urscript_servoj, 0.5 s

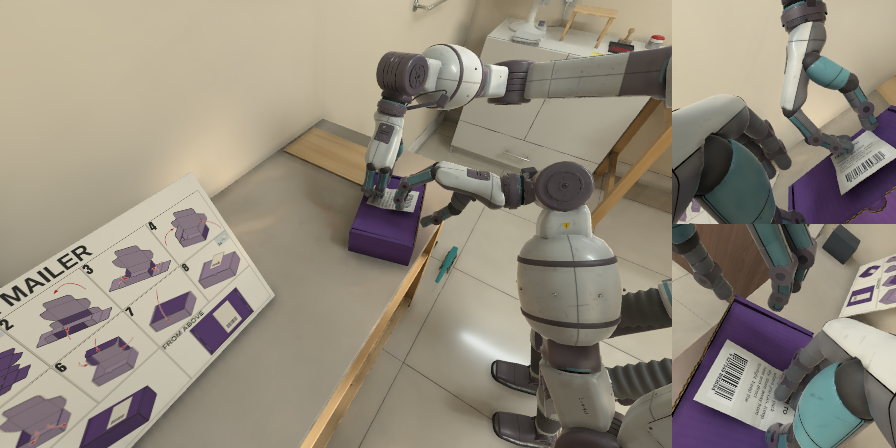R joints 86 38 -55 102 79 -80 -25, 696 -75 897, -3 -14 -99, 20 97 -14, 26, tips 22 36 153, 30 82 155, 6 82 155. L joints 45 19 -43 139 -25 -89 34, 607 29 937, 54 11 -84, -84 9 -53, 48, tips 21 -24 153, 30 -92 155, 6 -92 155. Torso joints 417. Base. Camera 640 544 1416, 18 -65 -74, -96 -29 2
servoj([1.4955, 0.6611, -0.9655, 1.7826, 1.3796, -1.4042, -0.4356]) # right
rq_move(200) # right
set_thumb([0.022, 0.036, 0.153]) # right
set_index([0.030, 0.082, 0.155]) # right
set_middle([0.006, 0.082, 0.155]) # right
servoj([0.7933, 0.3231, -0.7467, 2.4208, -0.4334, -1.5501, 0.5878]) # left
rq_move(152) # left
set_thumb([0.021, -0.024, 0.153]) # left
set_index([0.030, -0.092, 0.155]) # left
set_middle([0.006, -0.092, 0.155]) # left
set_torso([0.417])
set_base([0.000, 0.000, 0.0000])

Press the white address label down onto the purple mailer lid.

servoj([1.4927, 0.6583, -0.9778, 1.7733, 1.3627, -1.4058, -0.4373]) # right
rq_move(188) # right
set_thumb([0.022, 0.035, 0.153]) # right
set_index([0.029, 0.091, 0.157]) # right
set_middle([0.006, 0.083, 0.156]) # right
servoj([0.8486, 0.4206, -0.5654, 2.3577, -0.2123, -1.4558, 0.5593]) # left
rq_move(123) # left
set_thumb([0.021, -0.017, 0.153]) # left
set_index([0.030, -0.099, 0.155]) # left
set_middle([0.006, -0.100, 0.154]) # left
set_base([0.000, 0.000, -0.0001])
